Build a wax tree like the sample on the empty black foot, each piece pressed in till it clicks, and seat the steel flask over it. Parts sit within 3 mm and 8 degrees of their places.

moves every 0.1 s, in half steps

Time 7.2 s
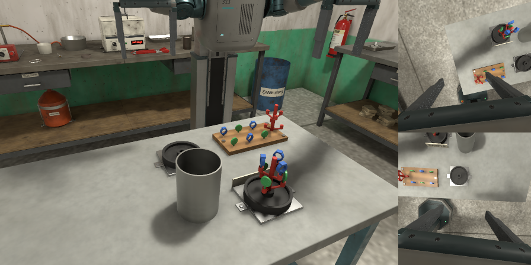C531 R466549439500600500405500468128e398494488 L597544432500600500405500468128e648488500

R502498503 L502498503
B500496500
B501487500
B503475501
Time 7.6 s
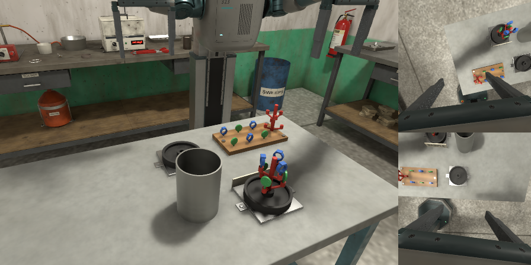C531 R464548438500600500405500468128e396494487 L596544431500600500405500468128e646488499

B504463501
B505453500
B505445500
B506441501
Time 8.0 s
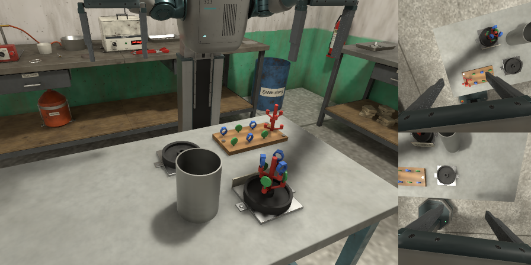C531 R444549428500600500405500468128e379494479 L575544422500600500405500468128e629488491

B506439501
R502496503 B506440501
B505444501
B505451501
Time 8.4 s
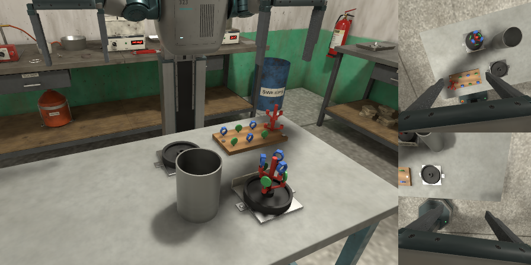C531 R421549418500600500405500468128e356494468 L552544412500600500405500468128e606488481

B504461500
B503472500
B501484500
L506498506
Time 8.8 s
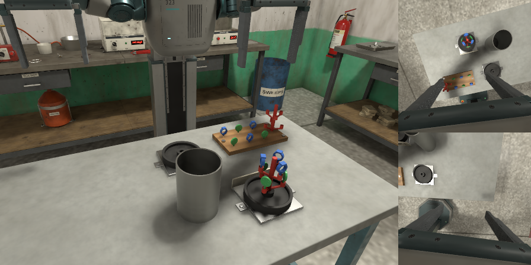C531 R411549413500600500405500468128e344494462 L543544408500600500405500468128e594488476

hold
hold
hold
hold
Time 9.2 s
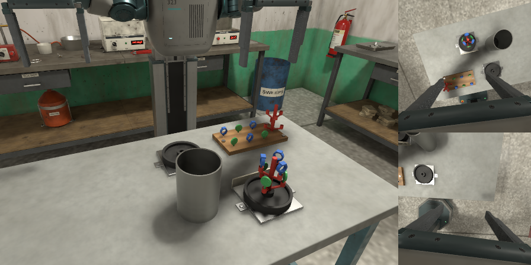C531 R412549414500600500405500468128e344494463 L544544408500600500405500468128e594488476

hold
hold
hold
L511510517500500500460
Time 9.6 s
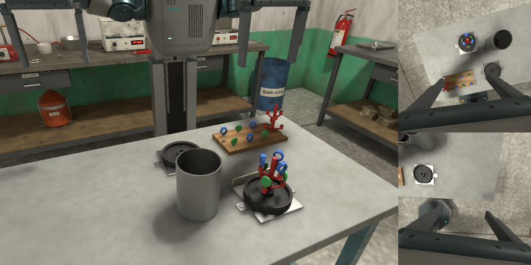C531 R412549414500600500405500468128e344494463 L544544408500600500405500468128e594488476

L517526532500500500460
L530550556500500500460
L542566575500500500460
R502498503 L552580590500500500460
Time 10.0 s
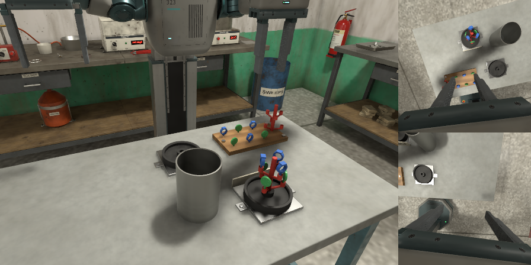C531 R412549414500600500405500468128e344494463 L548552416501600500405501468046e602491480

L556586597501500502485
L556590602e585546565
R499498503 L556590602
L556592602
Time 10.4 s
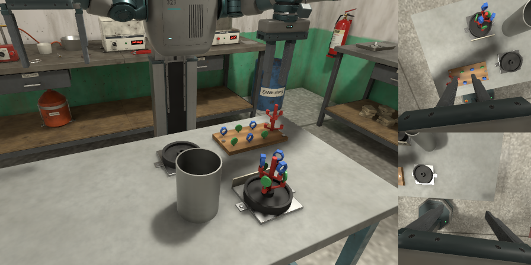C531 R412549414500600500405500468128e344494463 L558567432500600500405500468042e617499491

L556590602
L555594600
L552594595
L540594576
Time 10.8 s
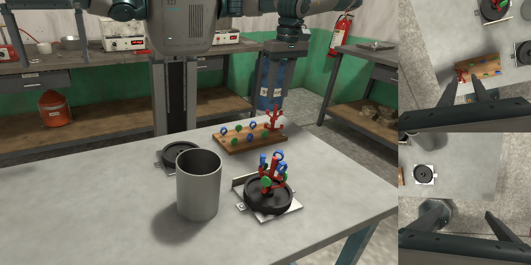C531 R412549414500600500405500468128e343494463 L567583447500600500405500468042e628508503

L529590555500502500500e529544539
L517574532e514536519
L508556516
L503532508500500500500
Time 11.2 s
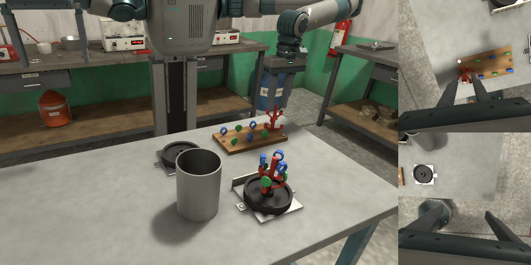C531 R412549414500600500405500468128e344495463 L569595452500600500405500469042e633514508

L500516504
hold
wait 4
L502496503
hold
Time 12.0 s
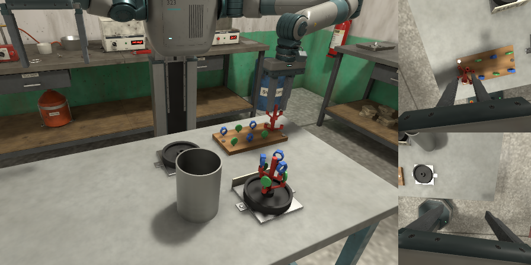C531 R412549414500600500405500468128e344495463 L569596453500600500405500468042e633515508

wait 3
L499498503500500500460
L499498503500500500460
L499498503500500500460
hold
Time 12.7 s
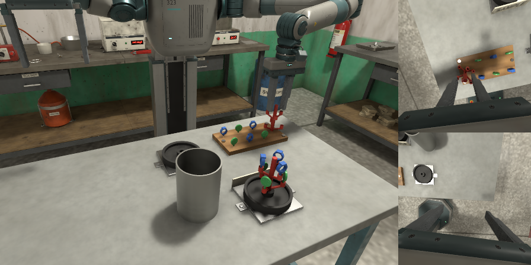C531 R412549414500600500405500468128e344495463 L570596453500600500405500468040e633515508

L501498502500500500460
hold
hold
hold
L502490503
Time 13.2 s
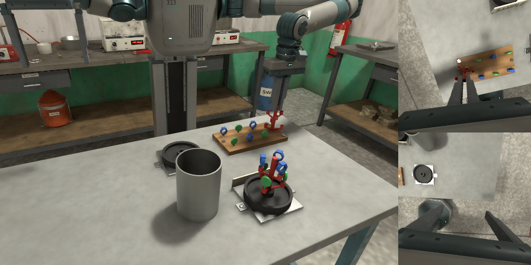C531 R412549414500600500405500468128e344495463 L569596453500600500405500468010e633515508

L502472503
L494454499
L480442491
L453446477
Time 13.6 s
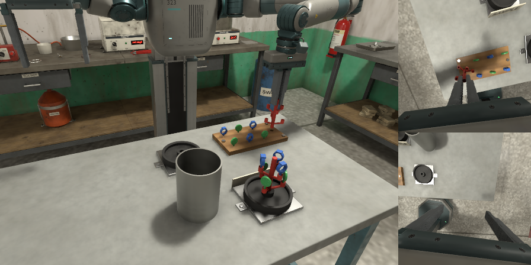C531 R412549414500600500405500468128e344495463 L568589452500600500405500468010e632512508

L425458462
L400472449e434480409
L386484441e417486396
L379488438498500501500e407488396
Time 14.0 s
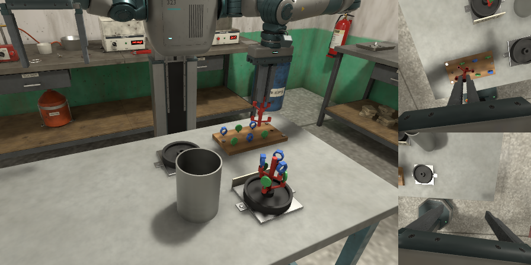C531 R412549414500600500405500468128e344494463 L552584443500600501405501468010e622509495

L377490438e403494400
L377490438e400496407
L378490440e393498411
L378492440e390500418
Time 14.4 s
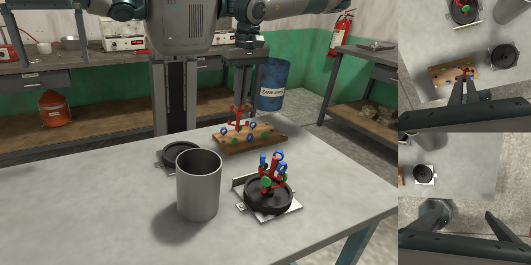C531 R412549414500600500405500468128e344494463 L532583433500600501405501468010e606507479

L378492440e387500424
L377492438e380502429
L377492438e377502435
L377492438
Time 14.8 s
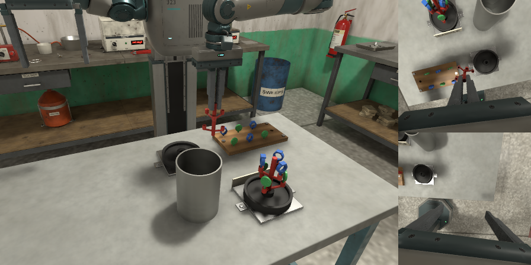C531 R412549414500600500405500468128e344494463 L511582423500600501405501468010e587507467

L378492440
L388500445
L405514453
L432528467
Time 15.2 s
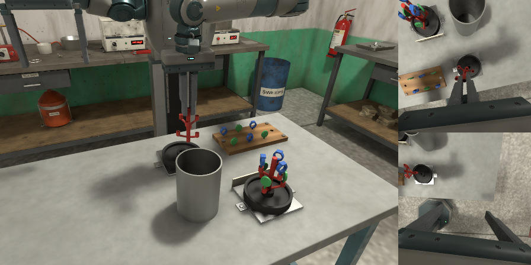C531 R412549414500600500405500468128e344494463 L493583414500600501405500468010e567509460

L461534479
L485530491
hold
L501506502
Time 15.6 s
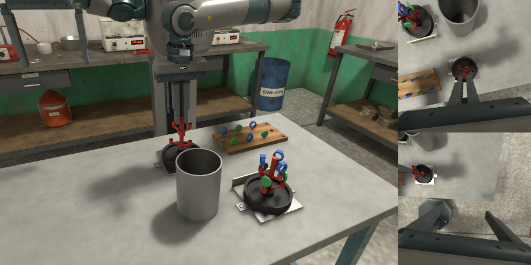C531 R412549414500600500405500468128e344494463 L490588412500600500405500468010e561513458

hold
hold
hold
L500502504
L500506504
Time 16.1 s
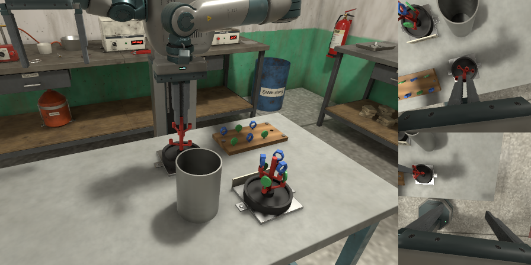C531 R412549414500600500405500468128e344494463 L490588412500600500405500468010e561513458

L502510503
L502514503
L502518503e494506499
L502520503
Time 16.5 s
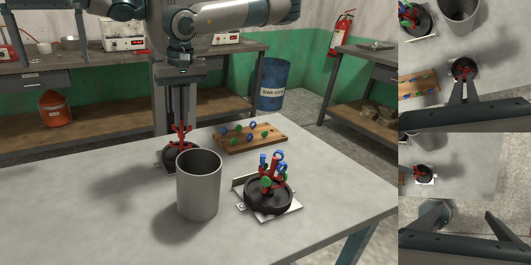C531 R412549414500600500405500468128e344494463 L490590412500600500405500468010e561514458

L500522504
L499522503
L499522503
L502528503
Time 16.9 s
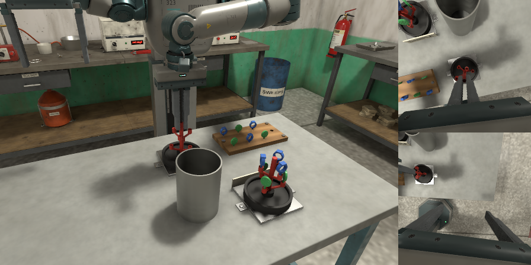C531 R412549414500600500405500468128e344494463 L490593412500600500405500468010e561515458

L502530503
L502526503
L502516503
L502504503
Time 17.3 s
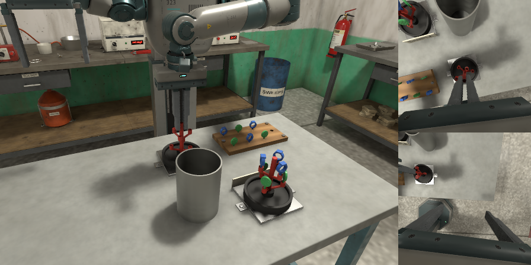C531 R412549414500600500405500468128e344494463 L490593412500600499405500468010e561515458

L502498503
L500496504
L500494504
hold
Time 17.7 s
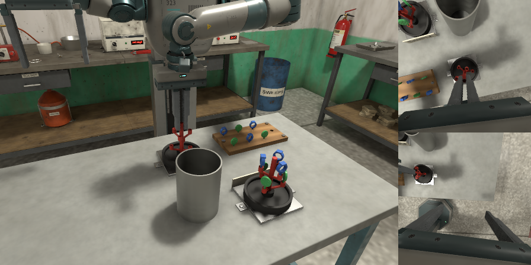C531 R412549414500600500405500468128e344494463 L490593412500600500405500468010e561515458

hold
L500494504500500500532
hold
L502496503
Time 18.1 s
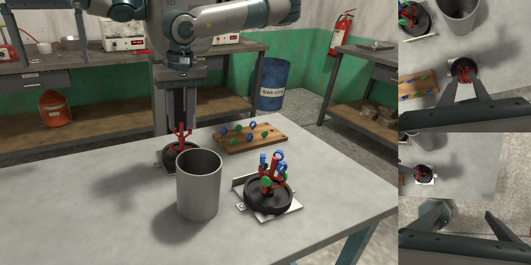C531 R412549414500600500405500468128e344494463 L490592412500600500405500468042e561514458

hold
L501496502
L502480503
L506462506
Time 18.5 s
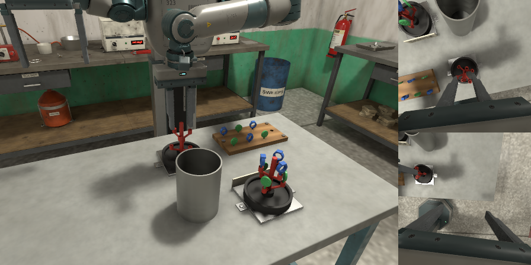C531 R412549414500600500405500468128e344494463 L490591412500600500405500468042e561514458

L521450518500502500500
L538452531
L562472551e569476520
L582498567500504500500
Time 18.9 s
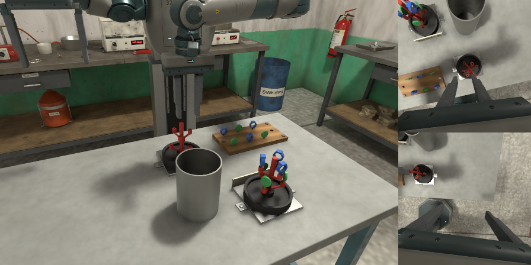C531 R412549414500600500405500468128e344494463 L496585417500600499405500469042e568510460

L597524576
L602538580503506501500
L602548585
L602552585503504501500
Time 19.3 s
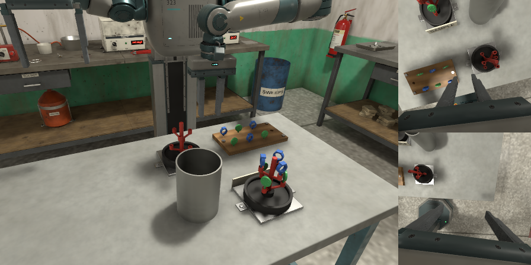C531 R412549414500600500405500468128e344494463 L513591429500600500404500472042e586511467

L602552585502504499500e600524555
L601552583500504500500
L598554582500506500500
L594560578
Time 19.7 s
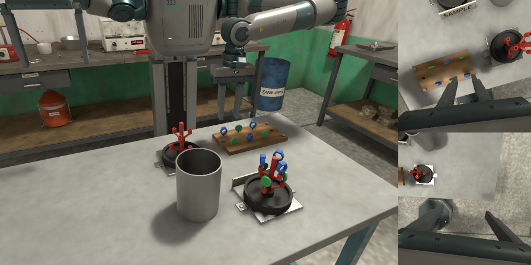C531 R412549414500600500405500468128e344494463 L529600442500600499403499474042e603516476

L574566562502504499500
L552568543
L528562525502502499500
L513548513
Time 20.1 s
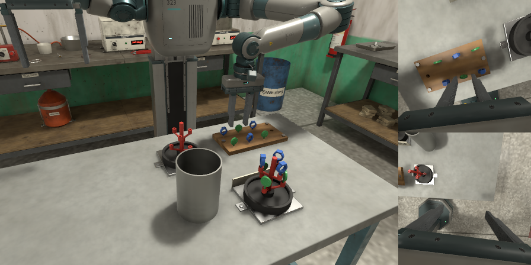C531 R412549414500600500405500468128e344495463 L537611449500600500403500476042e612523484

L504530507
hold
hold
hold
hold
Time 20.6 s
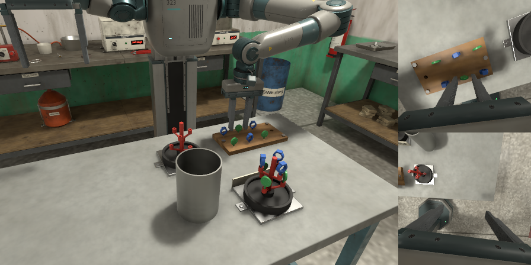C531 R412549414500600500405500468128e344494463 L538613449500600500403500476042e613525484

L501498502500500500460
L501498502500500500460
L501498502500500500469
hold
L499496503
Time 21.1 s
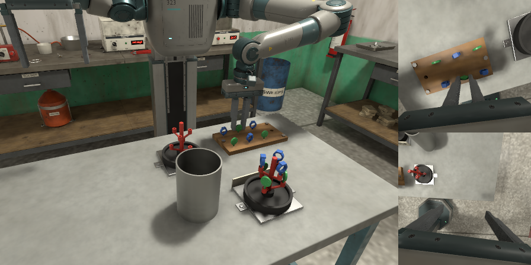C531 R412549414500600500405500468128e344494463 L538613449500600500403500476024e613525484

L499480503e499484498
L498460501e498470497
L491436496500504500500e493458493
L476422489500510500500e483450484
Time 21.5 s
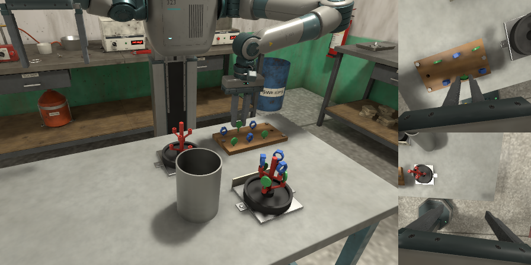C531 R412549414500600500405500468128e344495463 L537609449500600500403500476024e612521484

L448422473500516500500
L422432459500520500500
L400452449500522500500
L389466442500522500500
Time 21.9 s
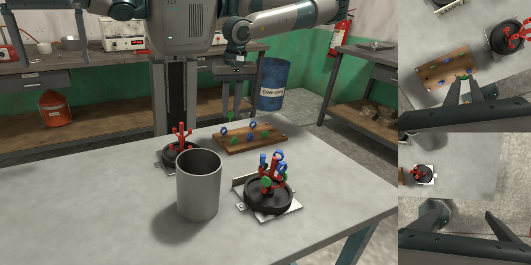C531 R412549414500600500405500468128e343494463 L527597443500600500401500486024e603515476

L383478441498522501500
L382482439498522501500e385494437
L381486437498522501500
L384490438498522501500
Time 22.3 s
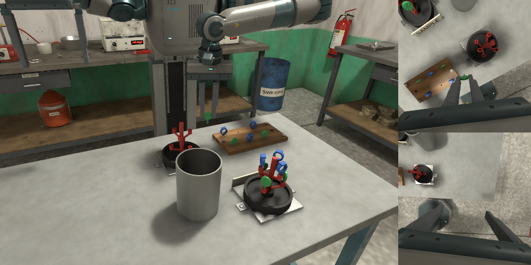C531 R412549414500600500405500468128e344494463 L507594433500600501400501499024e584514466

L396502440498520501500
L417514443498518501500
L448524455
L473526468
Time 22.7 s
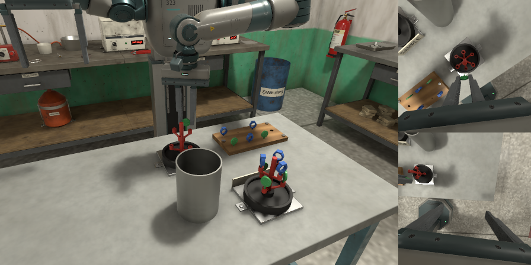C531 R412549414500600500405500468128e344494463 L492596424501600501400500509024e568516460

L491518482
hold
L502502499
hold
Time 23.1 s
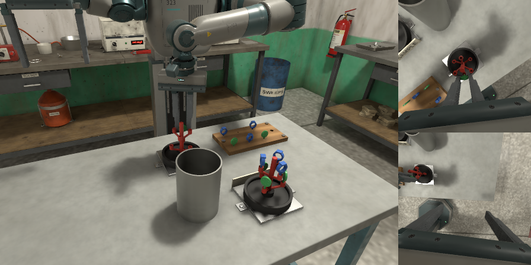C531 R412549414500600500405500468128e344494463 L491598421500600500400500510024e566518459

hold
L501502502
L503504501
L503510501
L502512503
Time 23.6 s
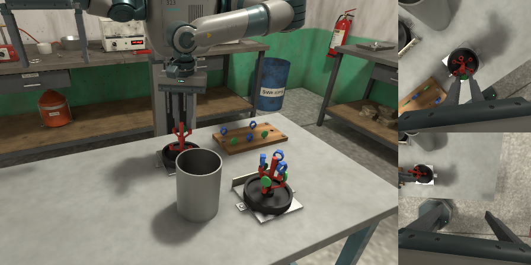C531 R412549414500600500405500468128e344494463 L491599421500600500400500510024e566519459

L502516503
L500518504
L501520502e494510499
L501518502
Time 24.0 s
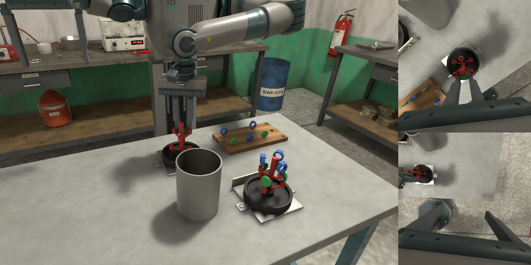C531 R412549414500600500405500468128e344494463 L491602421500600500400500510024e566520459

L501520502
L501518502
L501510502
L502504503
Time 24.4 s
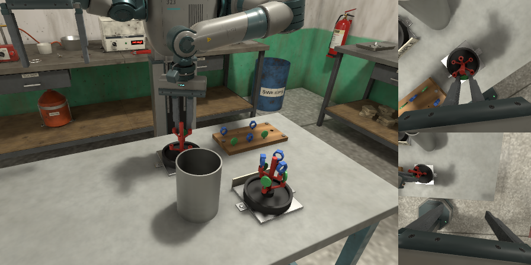C531 R412549414500600500405500468128e344494463 L491602421500600500400500510024e566520459

L502498503
L502494503
hold
hold
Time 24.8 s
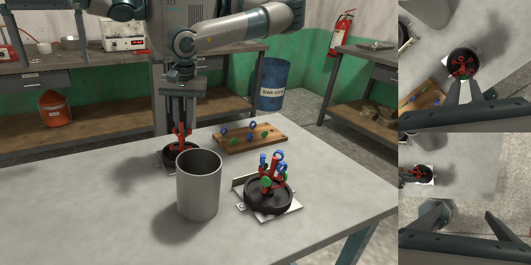C531 R412549414500600500405500468128e344494463 L491602421500600500400500510024e566520459

hold
hold
L501494502500500500517
hold
hold
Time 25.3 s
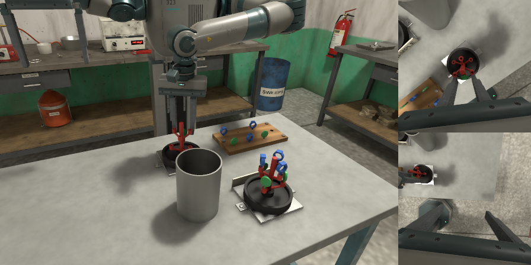C531 R412549414500600500405500468128e344494463 L491601421500600500400500510041e566520459

hold
L503492508
L507476519500496500500
L526462526498488501500
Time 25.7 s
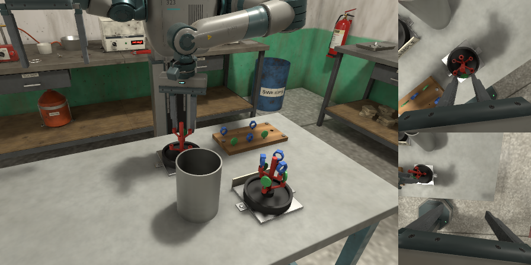C531 R412549414500600500405500468128e344494463 L492600422500600500400500509041e567519459

L555454527498474501500
L585460523500464500500e575468526
L610472514500456500500
L622492507502452499500
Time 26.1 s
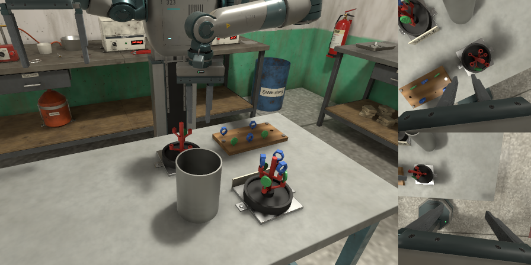C531 R412549414500600500405500468128e344494463 L505594425500600499401500489041e578514463

L624514506502450499500
L620536503502450499500
L614556502500448500500
L598570503500454500500
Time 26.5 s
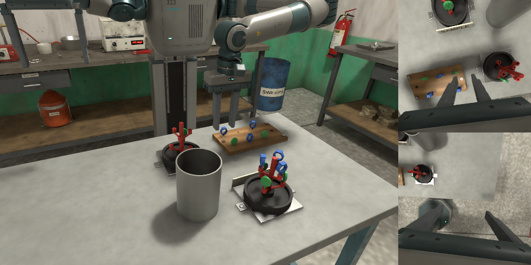C531 R412549414500600500405500468128e344494463 L524600425500600500408500461041e593517470

L575576503500460500500e546546528
L547572504500472500500e524542516
L525560503e509532506
L509542504
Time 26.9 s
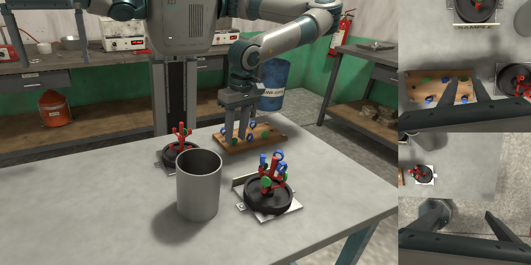C531 R412549414500600500405500468128e343494463 L532611425500600500415500447041e599523473

L504522502
hold
hold
hold
hold
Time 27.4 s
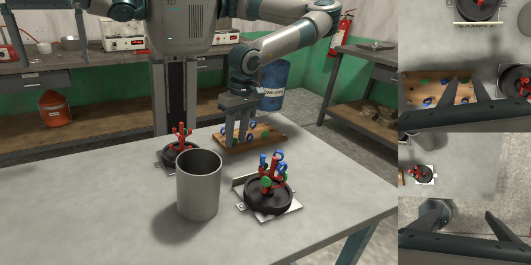C531 R412549414500600500405500468128e344494463 L532613425500600500415500447041e599525473

L501498502500500500460
hold
hold
hold
L500490504
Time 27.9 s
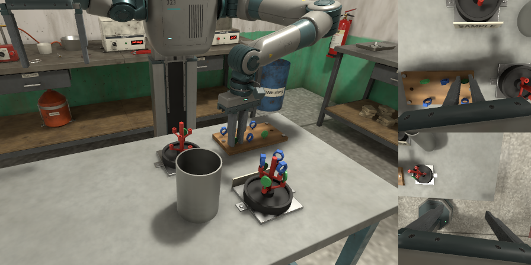C531 R412549414500600500405500468128e344494463 L532613425500600500415500447024e599525473

L499474503
L494456499500498500500
L486440492500492500500
L466436479500484500500
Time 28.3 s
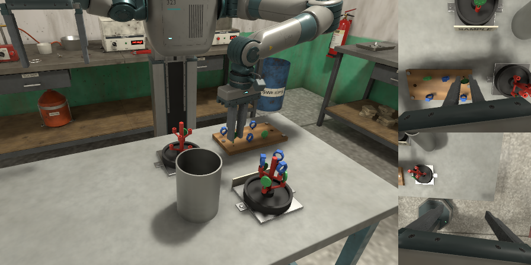C531 R412549414500600500405500468128e344494463 L531607424500600500416500445024e599522473

L441440462500476500500
L420448446500472500500e414474452
L407456438500468500500
L400462435498468501500
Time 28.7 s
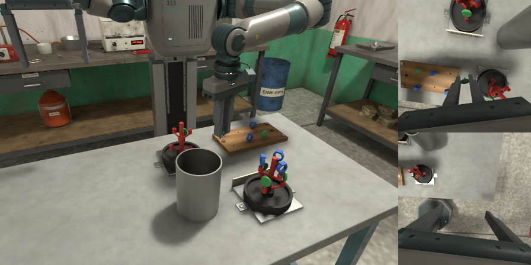C531 R412549414500600500405500468128e344495463 L518599415500600501426501432024e587517467

L399466436498468501500
L404476444497470499500
L414492460497472499500
L431508477497480499500
